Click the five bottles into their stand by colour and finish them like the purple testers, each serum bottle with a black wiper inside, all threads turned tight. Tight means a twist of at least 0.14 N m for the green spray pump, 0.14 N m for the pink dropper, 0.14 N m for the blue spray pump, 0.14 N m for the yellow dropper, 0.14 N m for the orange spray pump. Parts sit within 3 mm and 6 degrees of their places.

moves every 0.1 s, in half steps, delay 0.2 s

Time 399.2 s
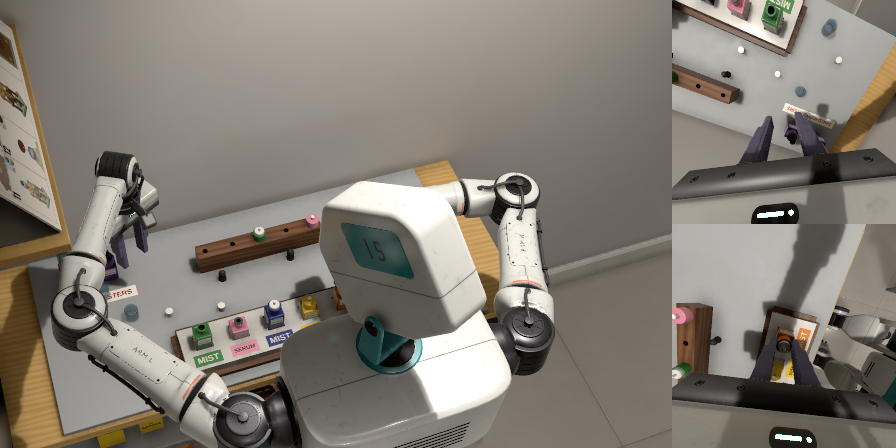C553 R534910512500600500545500411027e608843521 L427895518500600500436500423040e423829442

hold
hold
hold
hold
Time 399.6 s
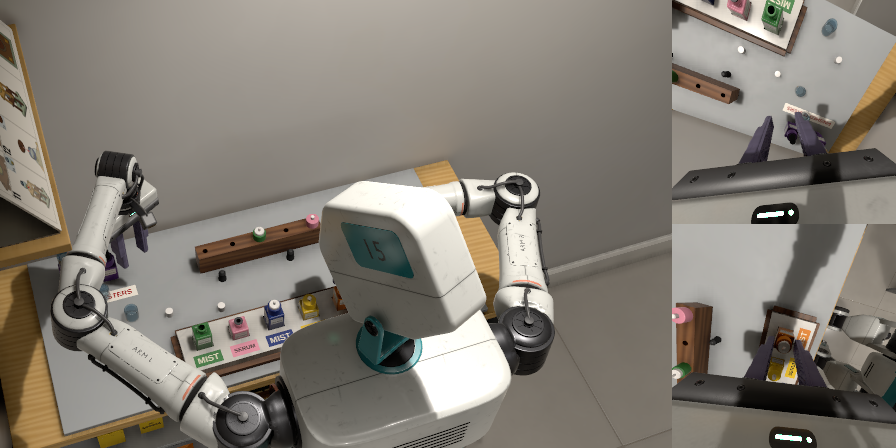C553 R534910512500600500545500411036e608843521 L427895518500600500436500423040e423829442

hold
R500480500
R499460502500498500500
R497452510500490500500
R492454520500478500505
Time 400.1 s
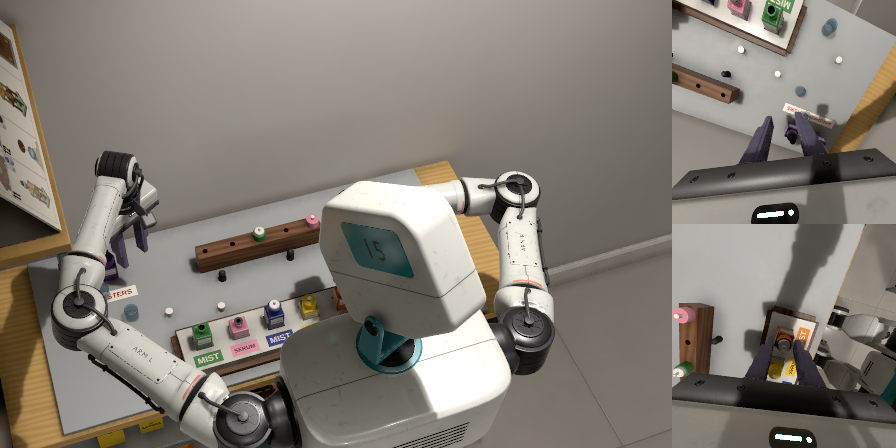C553 R534907512500600500545500411036e608842521 L427895518500600500436500423040e423829442

R485466541500458500500
R477478560500438500500
R474488569500430500500
R475496572500426500500
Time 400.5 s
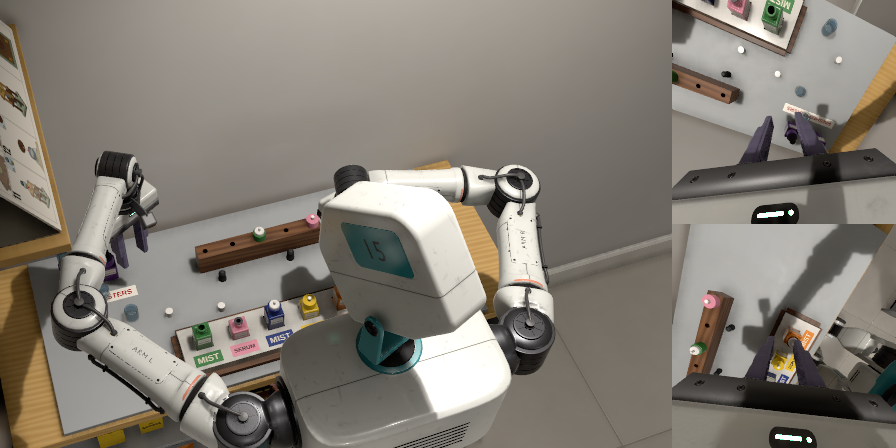C553 R531899519500600500565500424041e606838521 L427895518500600500436500423040e423829442

R475502572502424501500
R475506572502424501500
R475510572502426501500
R473512571502426501500
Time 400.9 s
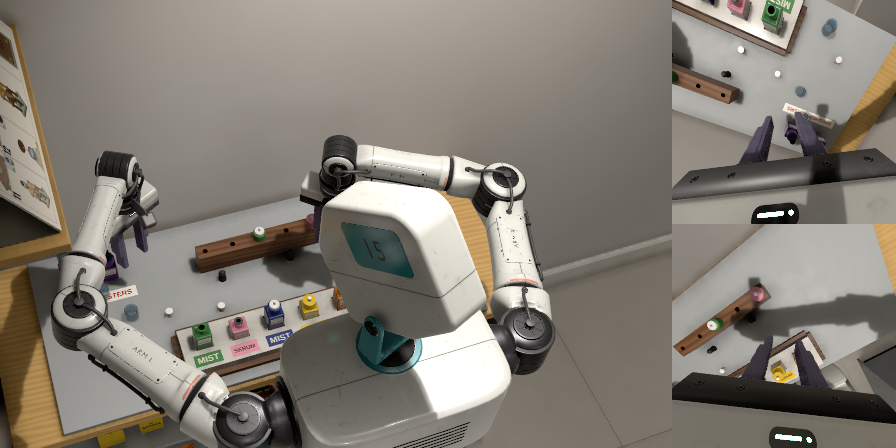C553 R525898534500600499596500471041e600837521 L427895518500600500436500423040e423829442

R473518571502426501500
R477522568502430501500
R481522553502444501500
R486522538502462501500
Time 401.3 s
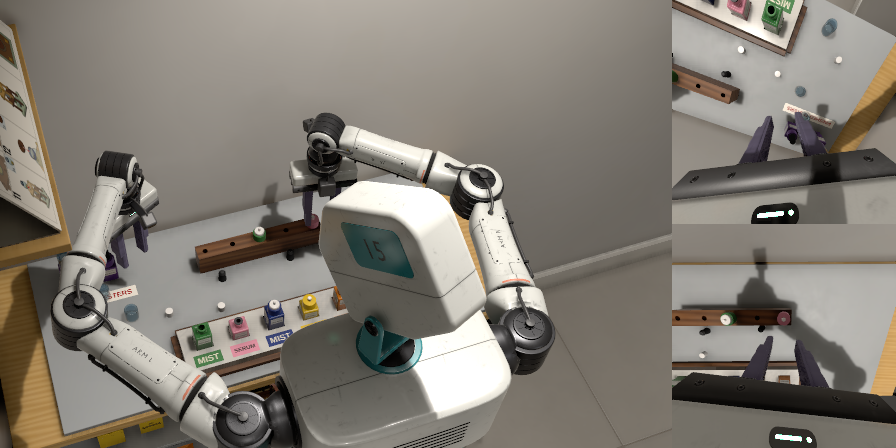C553 R520901550501600499596500526041e589837520 L427895518500600500436500423040e423829442

R492518520502478501500
R497512510502490501500
R499508504
R499504502
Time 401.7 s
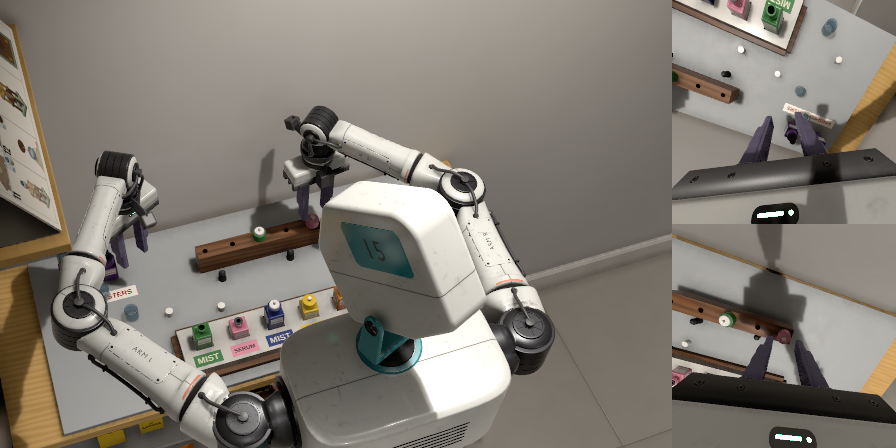C553 R517905557501600499587500550041e581839519 L427895518500600500436500423040e423829442

hold
hold
R500518500
R498534499
R498538499
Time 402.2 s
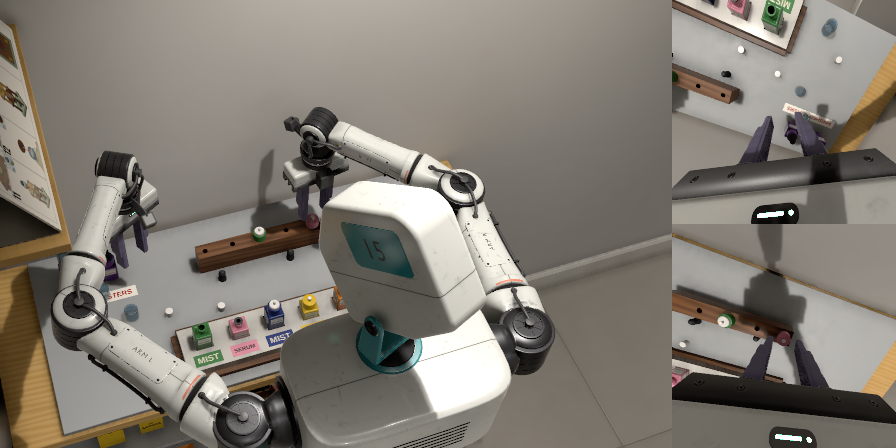C553 R517906557500600500586500550041e581839519 L427895518500600500436500423040e423829442

R498532499501500503476
R500524500
R502512501500500500500
R500504500
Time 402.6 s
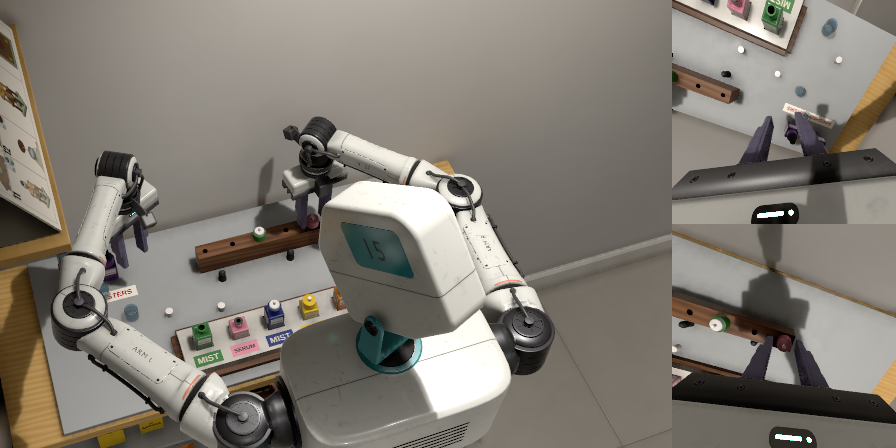C553 R517913557500600500586500550041e581843519 L427895518500600500436500423040e423829442

hold
hold
hold
hold
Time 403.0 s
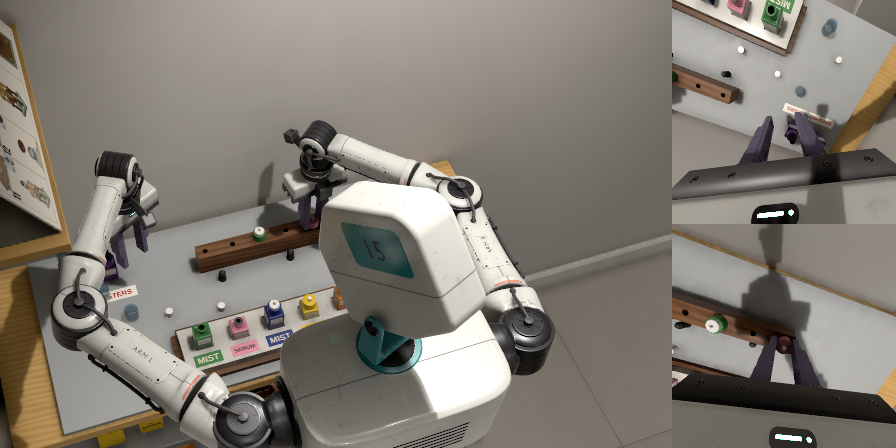C553 R517915557500600500586500550026e581844518 L427895518500600500436500423040e423829442

hold
R500480500
R500460500
R500442500
R497438495500496500500
R488444479500480500500
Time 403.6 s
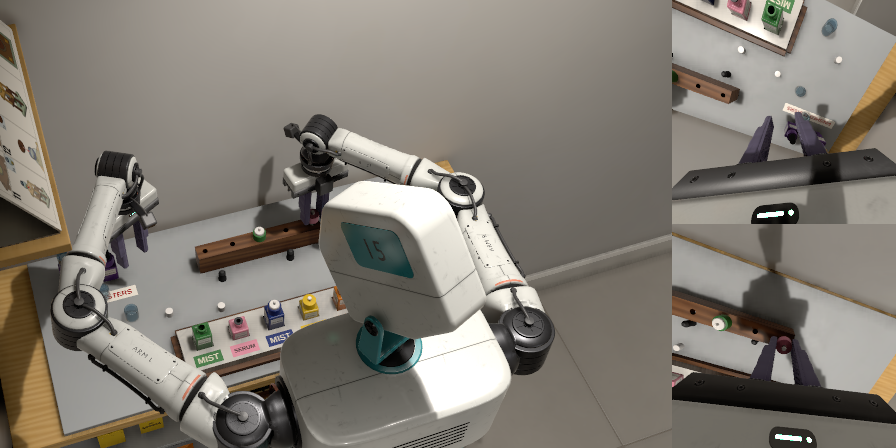C553 R517909557500600500586500550026e582842519 L427895518500600500436500423040e423829442

R479460460498460499500
R468472442498442499500
R461480431500430500500
R458486428500426500500
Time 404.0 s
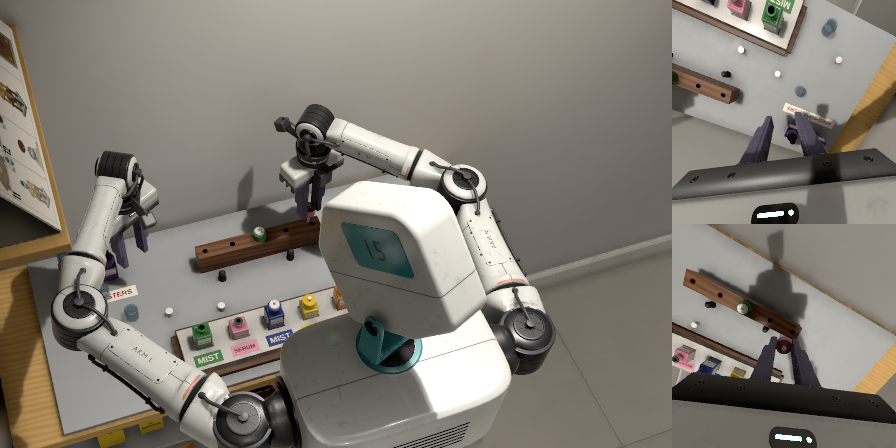C553 R514898551500600500574500568026e582836519 L427895518500600500436500423040e423829442

R458492428498426499500
R458494426498428499500
R460496427500428500500
R460498427500426500500
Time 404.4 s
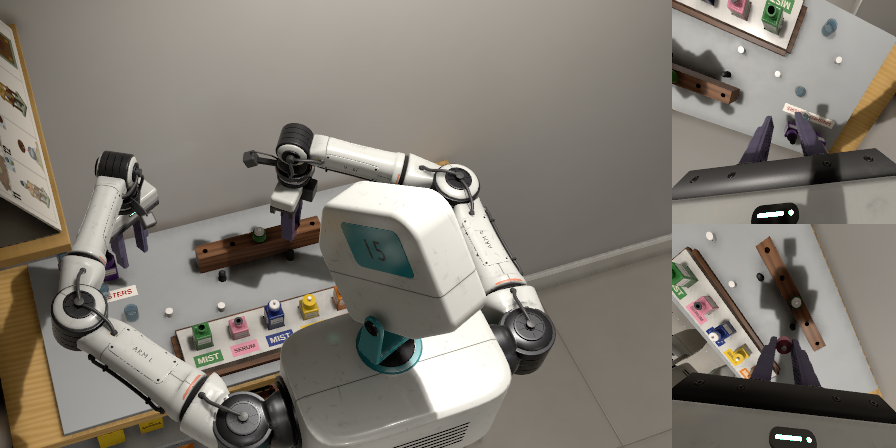C553 R504895535500600500526500597026e578835518 L427895518500600500436500423040e423829442

R460500427498426499500
R458502428498426499500
R458502428499426502500
R460504427499428502500
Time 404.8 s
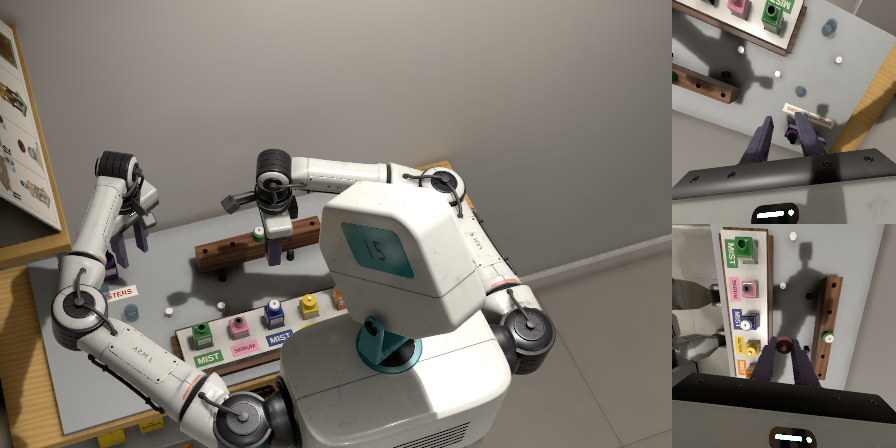C553 R495895519501600500469500595026e571834515 L427895518500600500436500423040e423829442

R459508429500428500500
R461512431500430500500
R463514436500436500500
R473514452499450502500
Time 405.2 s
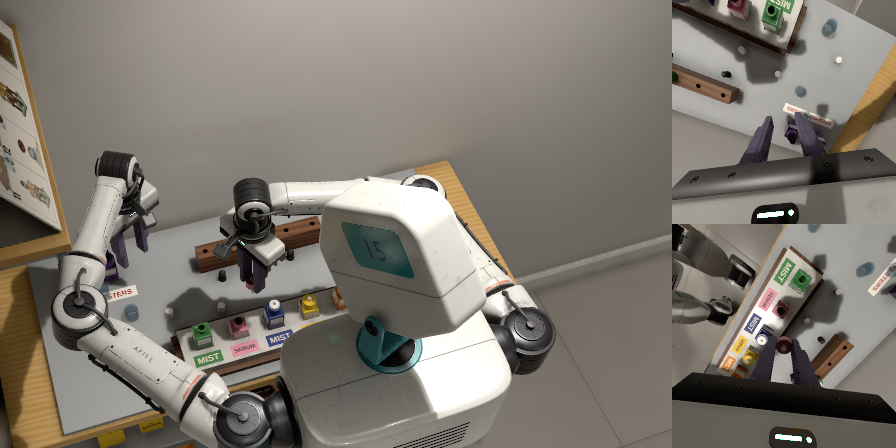C553 R486896503500600500423500564026e562835510 L427895518500600500436500423040e423829442

R482514469499468502500
R492512485498484499500
R496508492498494499500
R499504497500498500500
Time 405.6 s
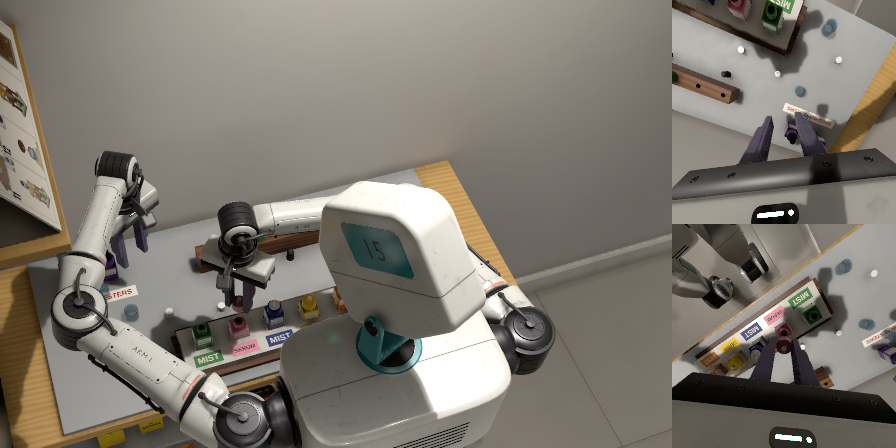C553 R481899493500600500407500536026e556836506 L427895518500600500436500423040e423829442

R500502500
hold
hold
R500514500
R501526498
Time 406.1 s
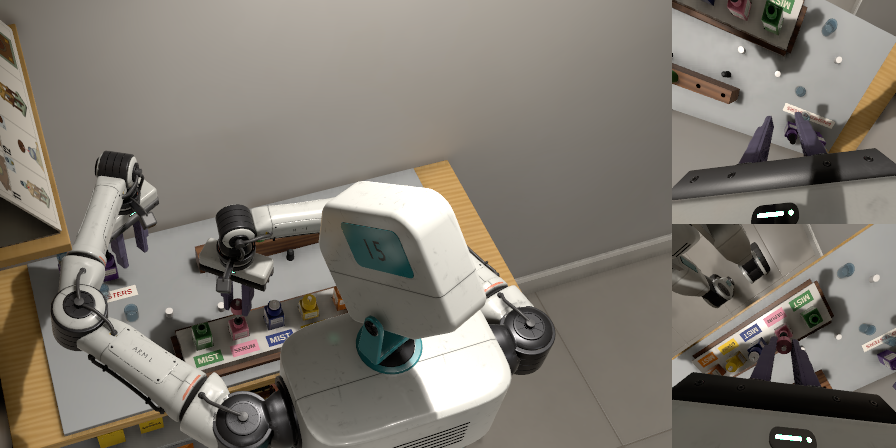C553 R481900493500600500406500534026e555837506 L427895518500600500436500423040e423829442

R501536498
R500542500
R499538502
R500530500
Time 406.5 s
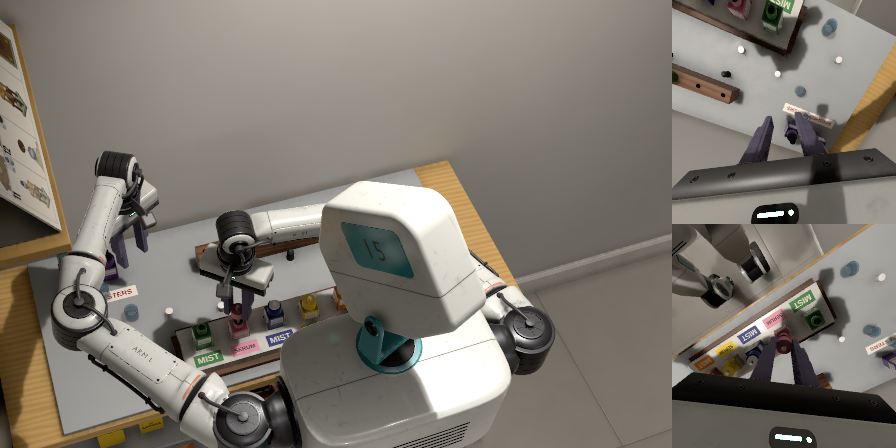C553 R481905492500600500406500534026e555839506 L427895518500600500436500423040e423829442

R500522500
R500518500
R500510500500498500500
hold
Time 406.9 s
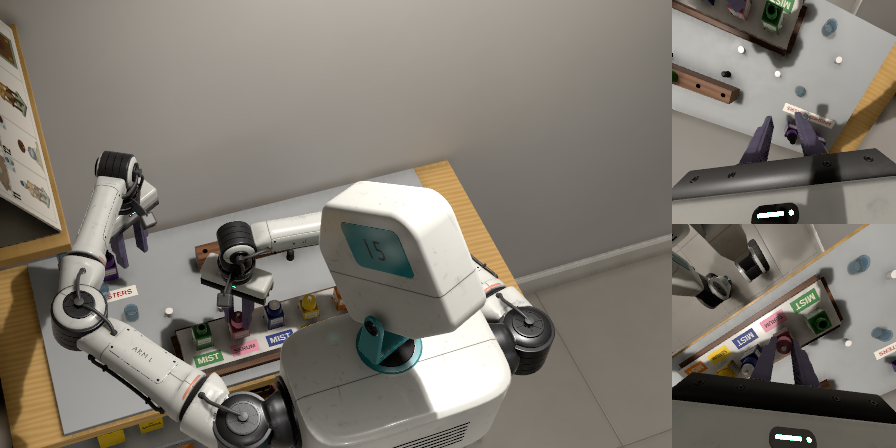C553 R481912492500600500406500534026e555843505 L427895518500600500436500423040e423829442

hold
R500504500500526500500
R500506500500554500500
R500506500502578501500
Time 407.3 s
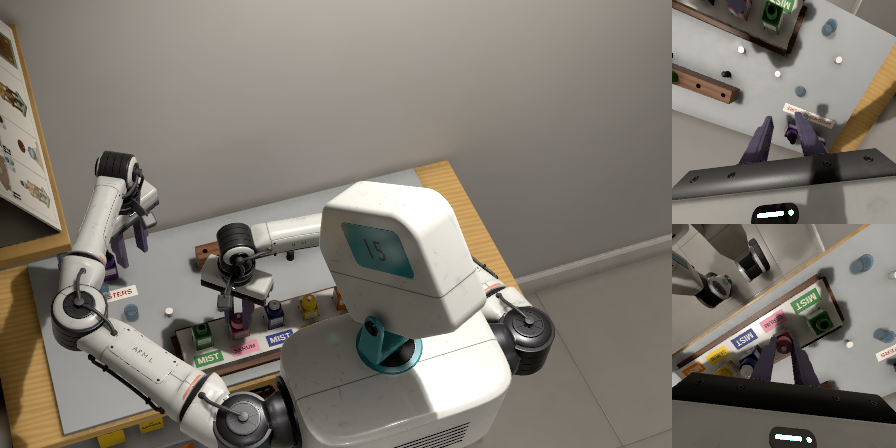C553 R481913492500600500406500534026e555843505 L427895518500600500436500423040e423829442

R500506500500594500500
R500506500500600500500
R500506500500602500500
R500506500500602500500
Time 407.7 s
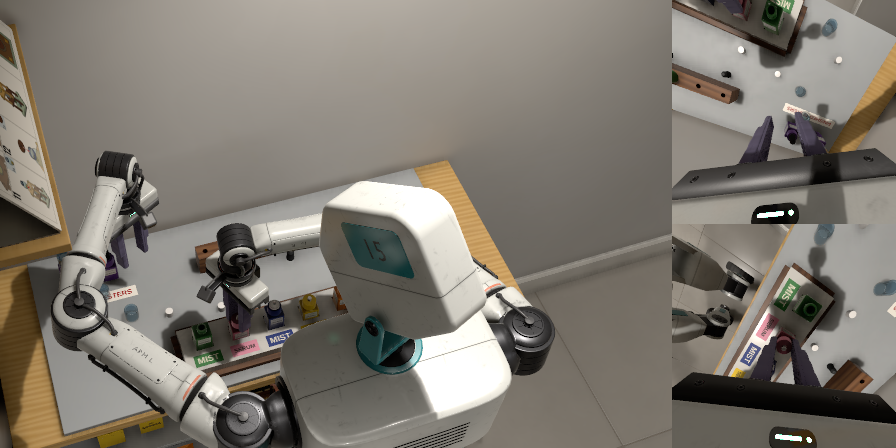C553 R481913492500600500437500578026e555844505 L427895518500600500436500423040e423829442

R500506500500602500500
R500506500500602500500
R500506500500602500500e500512500
R500506500500602500500
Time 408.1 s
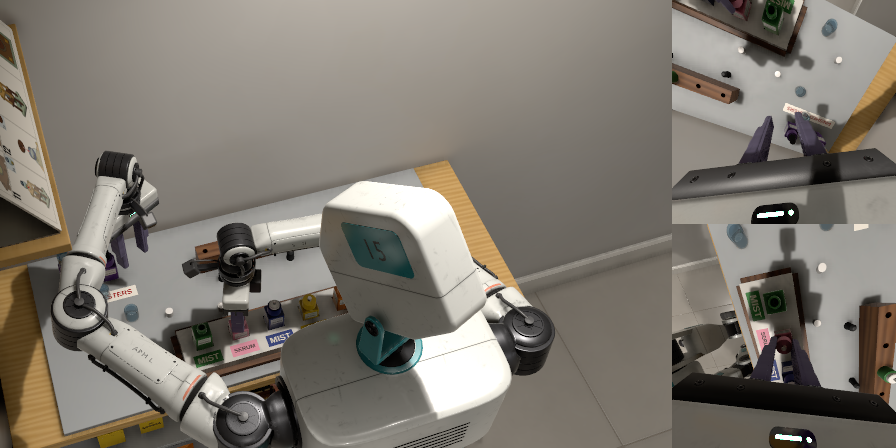C553 R481913492500600500509500600026e555844505 L427895518500600500436500423040e423829442

R500506500500602500500
R500506500500602500500
R500506500500602500500
R500506500500602500500
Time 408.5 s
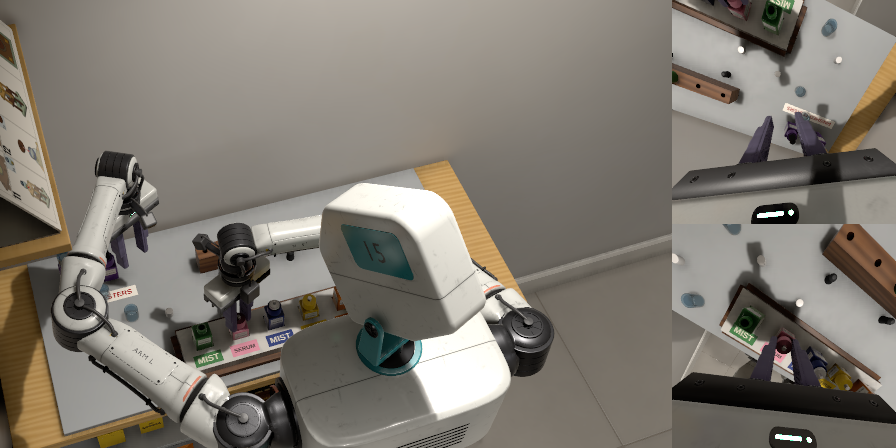C553 R481913492500600500575500566026e555846505 L427895518500600500436500423040e423829442

R500506500500602500500
R500506500500602500500
R500506500500602500500
R500504500500602500500e499514497
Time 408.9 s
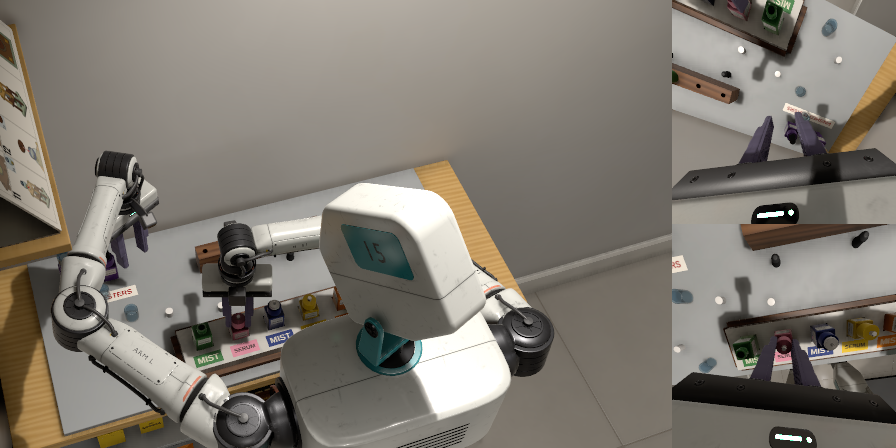C553 R481913493500600500600500495026e555846505 L427895518500600500436500423040e423829442

R500504500500598500510
R500502500500584500500
R500500500500566500500
R500500500500538500500
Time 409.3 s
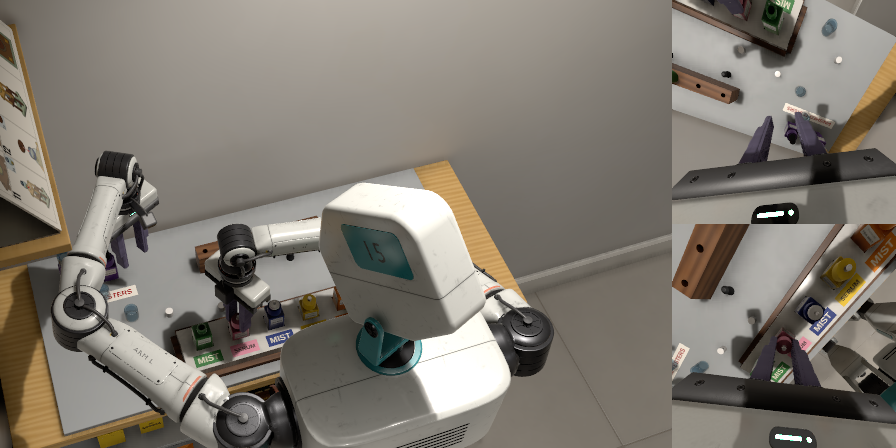C553 R481914493500600500569500428026e555848505 L427895518500600500436500423040e423829442

hold
hold
hold
hold
